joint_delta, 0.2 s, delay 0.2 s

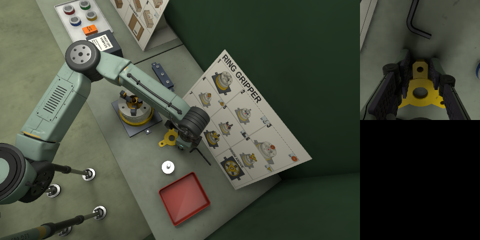R joints -47 102 87 107 -103 -89 -7, 699 -67 19, 0 0 -100, -81 -59 0, 29. Torso joints 613. Base. Camera 537 -190 760, 24 27 -93, 90 -42 11

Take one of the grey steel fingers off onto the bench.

R477516454507471465540500 B500500500
